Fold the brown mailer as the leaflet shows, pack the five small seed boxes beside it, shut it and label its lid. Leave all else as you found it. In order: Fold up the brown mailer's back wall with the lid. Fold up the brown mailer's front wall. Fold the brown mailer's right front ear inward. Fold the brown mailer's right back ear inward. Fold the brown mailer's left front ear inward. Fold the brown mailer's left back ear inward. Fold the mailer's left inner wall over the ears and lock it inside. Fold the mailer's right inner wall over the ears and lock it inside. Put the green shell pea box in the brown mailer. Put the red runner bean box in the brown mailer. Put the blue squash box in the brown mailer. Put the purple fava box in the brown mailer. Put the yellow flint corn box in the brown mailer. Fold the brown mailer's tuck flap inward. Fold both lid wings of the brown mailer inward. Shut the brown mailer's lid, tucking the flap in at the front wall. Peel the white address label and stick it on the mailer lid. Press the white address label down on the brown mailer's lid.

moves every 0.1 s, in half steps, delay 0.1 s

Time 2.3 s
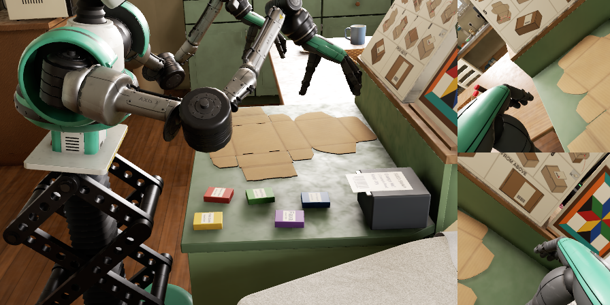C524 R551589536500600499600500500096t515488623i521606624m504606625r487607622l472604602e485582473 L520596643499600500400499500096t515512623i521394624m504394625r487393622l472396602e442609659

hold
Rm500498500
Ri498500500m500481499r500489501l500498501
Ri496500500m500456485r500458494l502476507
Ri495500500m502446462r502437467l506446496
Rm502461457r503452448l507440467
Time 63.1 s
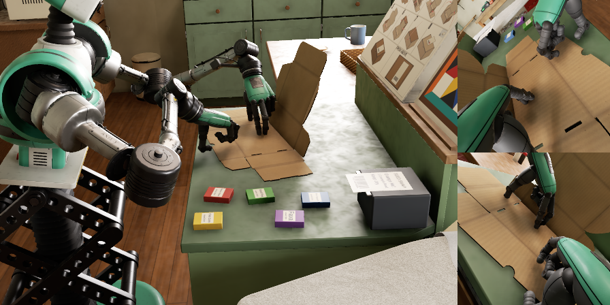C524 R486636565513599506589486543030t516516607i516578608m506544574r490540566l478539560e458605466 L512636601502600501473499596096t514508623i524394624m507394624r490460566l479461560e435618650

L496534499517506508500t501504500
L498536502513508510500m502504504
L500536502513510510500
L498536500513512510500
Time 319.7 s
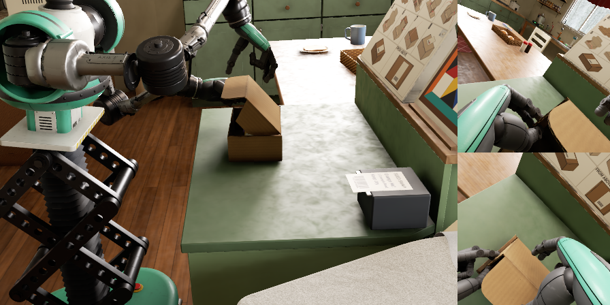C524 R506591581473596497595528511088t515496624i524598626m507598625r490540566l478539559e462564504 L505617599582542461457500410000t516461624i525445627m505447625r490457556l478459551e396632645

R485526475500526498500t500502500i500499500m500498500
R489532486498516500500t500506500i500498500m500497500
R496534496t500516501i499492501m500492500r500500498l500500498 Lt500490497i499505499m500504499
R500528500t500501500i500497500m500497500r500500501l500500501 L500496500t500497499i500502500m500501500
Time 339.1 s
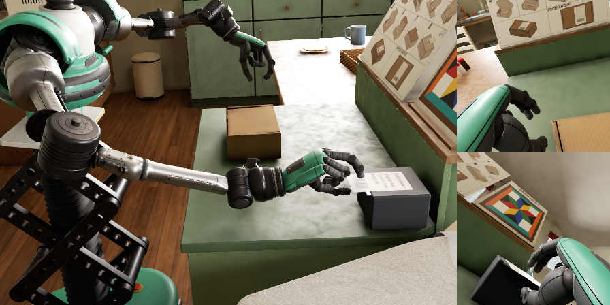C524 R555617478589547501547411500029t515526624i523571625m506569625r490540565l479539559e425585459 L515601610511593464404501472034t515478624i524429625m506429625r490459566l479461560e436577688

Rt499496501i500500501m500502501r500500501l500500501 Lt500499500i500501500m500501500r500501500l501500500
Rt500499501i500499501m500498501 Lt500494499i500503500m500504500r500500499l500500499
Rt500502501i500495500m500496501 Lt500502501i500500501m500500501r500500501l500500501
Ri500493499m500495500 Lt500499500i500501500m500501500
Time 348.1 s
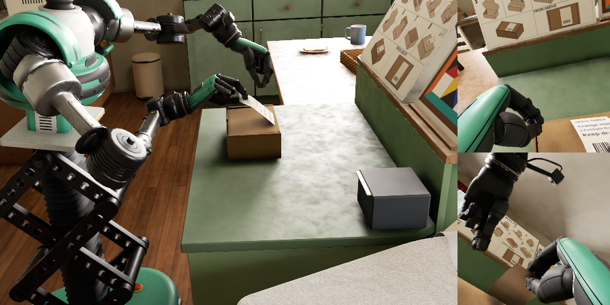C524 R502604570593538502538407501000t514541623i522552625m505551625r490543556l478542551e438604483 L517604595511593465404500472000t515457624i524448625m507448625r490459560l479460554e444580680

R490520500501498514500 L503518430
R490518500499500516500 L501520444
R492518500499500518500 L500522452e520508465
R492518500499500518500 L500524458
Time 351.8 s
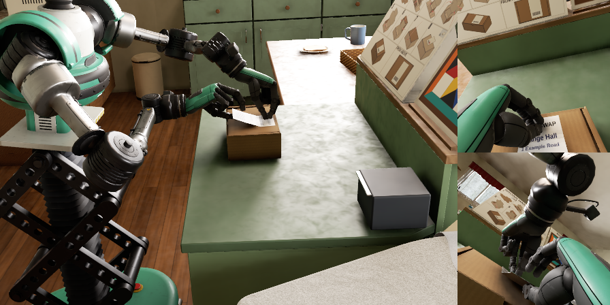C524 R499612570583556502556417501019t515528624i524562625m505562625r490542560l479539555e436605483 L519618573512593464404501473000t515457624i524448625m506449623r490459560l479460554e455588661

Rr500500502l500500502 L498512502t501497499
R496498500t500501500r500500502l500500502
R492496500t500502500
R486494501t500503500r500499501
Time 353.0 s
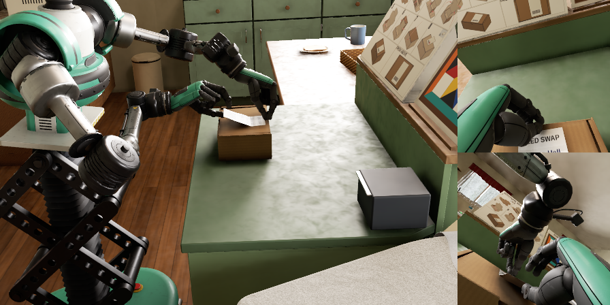C524 R489610570583556502556417501018t515530624i524563626m506563625r490540566l479539559e434607482 L519618573511593464404501473000t516455624i524448625m506455621r490458559l478459554e455588661

Lr499499498
R498500500 Ll500500498
hold
hold
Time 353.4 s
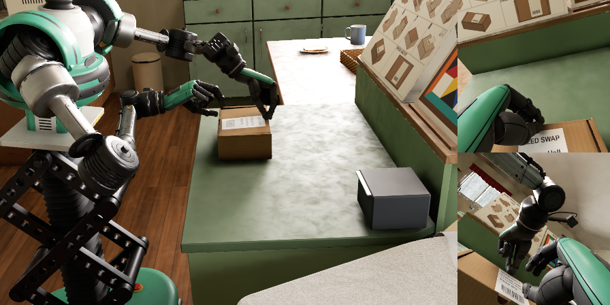C524 R485609570583556502556417501018t515530624i524563626m506563625r490541566l479539559e434607482 L519618573511593464404501473000t516454624i524448625m505455621r490457556l478458551e455588661

R507494482509496512500t500501500i500498500m500499500 Lt500491496i498506498m500498502r500499498l500499498
R512488461519494523500t500506499i499496499m500497499r500500498l500500499 Lt499500499i499501499m500494503l500499499
R516484449525492529500t499500500i500499500m500499500r500499500l501500500 Lr500500501l501500501
R514486453525492527500t500504499i500497499m500498499r500500499 Li500501500m500494504r500501503l501501503
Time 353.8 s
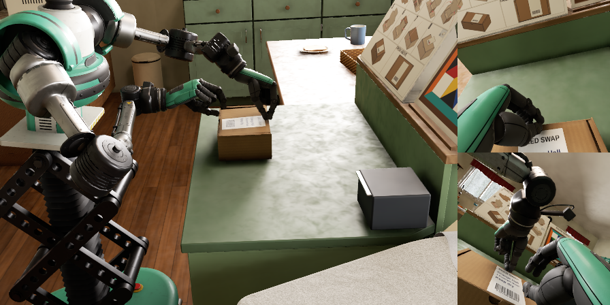C524 R487608565577564510564423496012t515533624i523560625m506561625r490540565l479539559e432605477 L519618573511593464404501473000t516456624i524447625m505455621r490456555l478458550e455589661

R511490469517494519500t500500501i500499500m500499500r500500501l500500501 Lr500502504l501502504
R505496488t500501500
Rt501506498i500497499m500497499r500500498l500500499 Li499502499r500501502
R502500500500500500500t500501500i501500500m500501500r499500500l501500500
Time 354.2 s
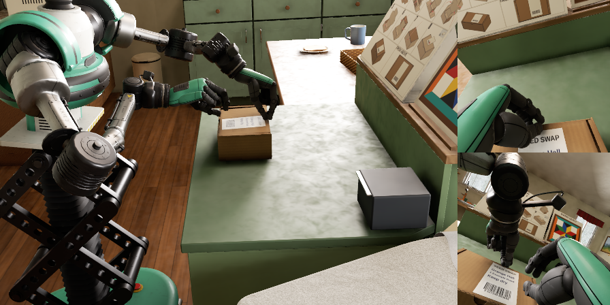C524 R488607560569570519573432491010t515534624i523559625m506560625r490540566l479539560e427599468 L519618573511593464404501473000t516456623i525447626m505454621r490459559l478460554e455589661

Rt500505499i500498500m500499500r500500499l500500499 Lt499498499m500494504l501500501
Rt500508498i499497499m500497499r500500497l500500498
R506500498502500502500t500498501i500501500m500499501r500500501l500500501
R527498487509498512500t500498501i500501500m500501500l500500501
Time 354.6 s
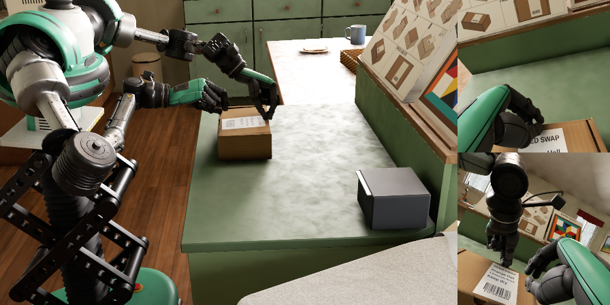C524 R488607560568570519573432491000t516542622i523556624m506558624r490540563l479539558e427599468 L519618573511593464404501473000t516456623i524447625m505454621r490459560l479460555e455589661

R549494472517494523500t500501500i500498500m500499500r500501500l500500499
R560492465523492527500t500499500i500501500m500500501r500500501l501500500e486446459
R560494465525492529500t500503499i499500500m500498500r500500499l501500500e486446463 Li499502499
R555494470525492529500t500497501i500502501m500501500r500500501l500500501
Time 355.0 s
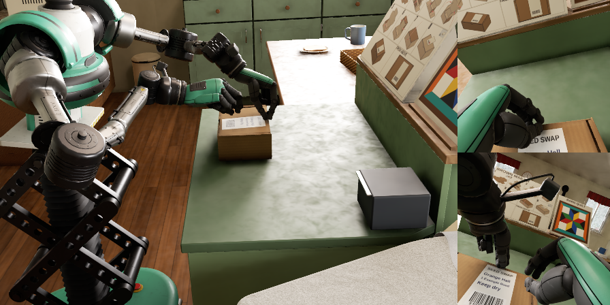C524 R497606555556577531582445487003t515539623i523557624m506558625r490540565l479539559e425592462 L519618573511593464404501473000t516456623i524447625m505454621r490459560l479460555e455589661

R545494474525492529500t500502500i500499500m500499499r500500499 Lt500498499
R535498480523492527500t500498501i501500500m500499500r500500501l500500501
R527500487523492527500t499500500m500499500 Lm499493504
R520502493523492527500t500504498i500498499m500498499r500500499l501500499
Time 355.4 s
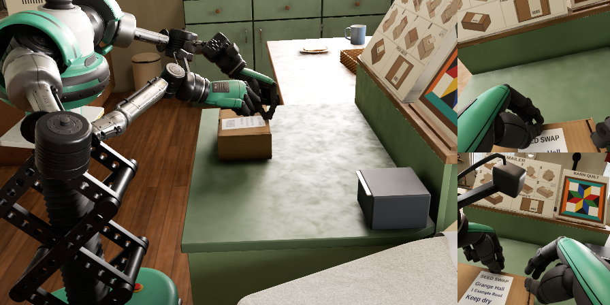C524 R505606551538580547593466484003t515539624i524557625m506557624r490540566l478539559e423584457 L519618573511593464404501473000t516457623i524447625m505454621r490459560l479460555e455588661

R514506497523492529500t500502501i500497501m500497501r500500501l501500500
R512508499525492529500m500497501r500500501 Lt500499499
R510510500523492527500t500500502i500497501m500497501r500500501l500500501
R508518500521494523500t500502499i500498499
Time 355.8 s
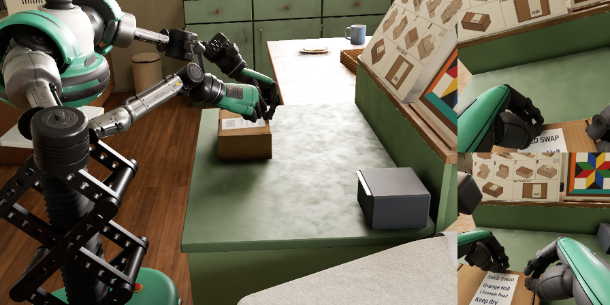C524 R507607551518576563598488486000t515541625i524555626m506554625r490540566l479539560e422581456 L519618572511593464404501473000t516457623i524447625m505454621r490459560l479460555e455588661

R506528500515496517500t501507497i499495498m500496498r500500498l500500499
R502532500508498510500t501512495i499493497m499494497r500500497l500500497
R500528500t501510497i499494499r500500497l501500497
R500526500t500503500i500498500m500499500r500500497l501501497
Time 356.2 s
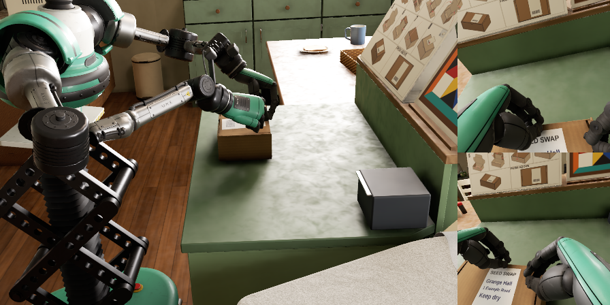C524 R508612551508571570599500488000t515544623i524551625m506551624r490540564l479539558e422582456 L519618572511593464404501473000t516457623i524447625m505454620r490459560l479460555e455588661

R500524502r500500497
R500514502l500501498
Ri499498499m500498499r500501498
Lt499498500
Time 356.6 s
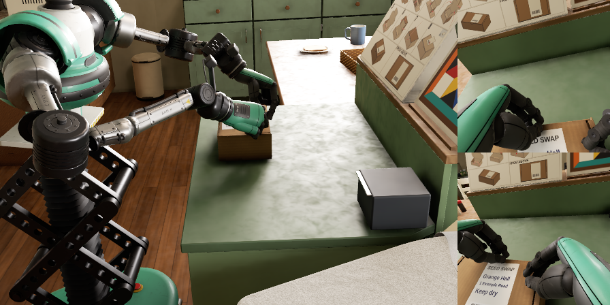C524 R508616551508571570599500488000t515543624i524551625m506552625r490541560l479540555e422583457 L519618572511593464404501473000t516457623i524447625m505454621r490459560l479460555e455588661

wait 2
R500506500 Lm500494504
R500510500
R502510500 Lt500498499
hold
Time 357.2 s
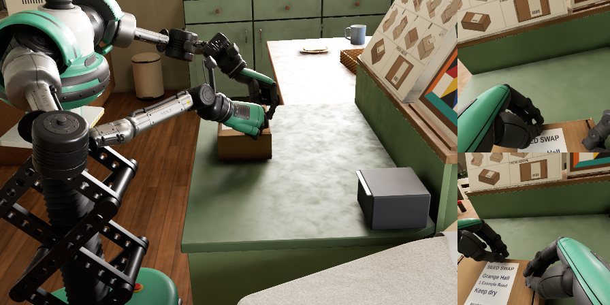C524 R508616551509571570599499488000t515543624i524552625m506551625r490541560l479540554e422584457 L519618572511593464404501473000t516457623i524447625m505454621r490459560l479460555e455588661

hold
R500510500 Lm500494504
R500514500 L500508502
L496508496500502502500
R500514500 L490508490500504502500
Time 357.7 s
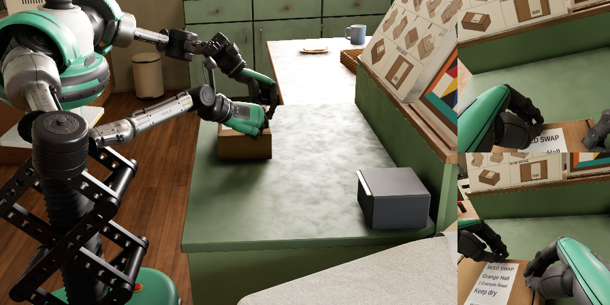C524 R508617551509570570599499488000t515543624i524552625m507551624r490541560l479540554e422584457 L518618572511593464404501473000t516457623i524447625m505454621r490459560l479460555e455588661

L481508489
L476510491500502500500
L470510493
L468510497
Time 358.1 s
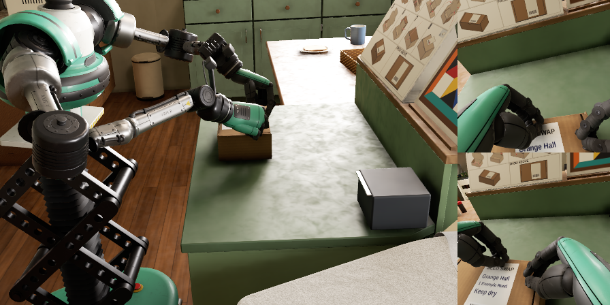C524 R508617551509570570599499488000t515543625i524552625m506551624r490541560l479540554e422584457 L515618571511593464403501475000t516456623i524447625m505452621r490459560l479460555e455589661

L468510499e494500510
L468512499
L466512500
L466512500
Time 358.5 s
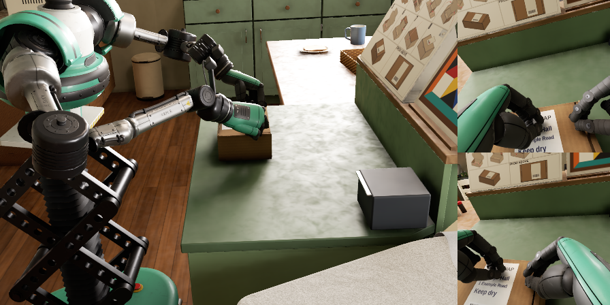C524 R508617551509570570599499488000t515543625i524552625m507551624r490541560l479540554e422584457 L509618571511593464403502475000t516456623i524447625m505452622r490459560l479460555e454589662

L466512500
L468512499
L468512501
L466512502
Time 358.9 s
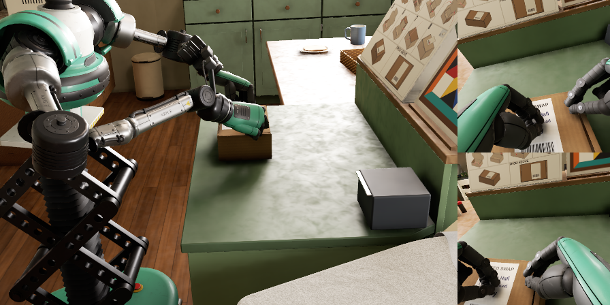C524 R508617551509570570599499488000t515543624i524552625m507551624r490541560l479540554e422584457 L503619570511593464403502475000t516456623i524447625m505452622r490459560l479460555e453590663

L466512500m500497503
L466512500
L466512500
Rm499500500 L468512499
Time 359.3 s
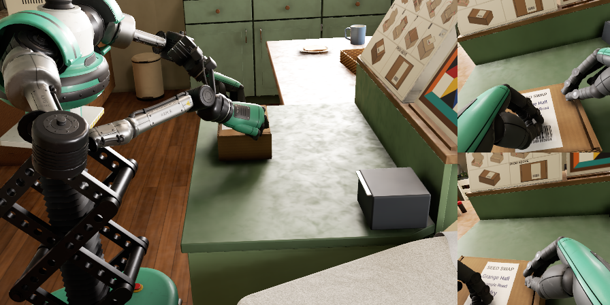C524 R508617551509570570599499488000t515543624i524552625m507551624r490541560l479540554e422584457 L496619571511593464403502475000t516456623i524447625m505452622r490459560l479460555e451592664

L480512499
Le500498502
Rt501503498m500499501
hold
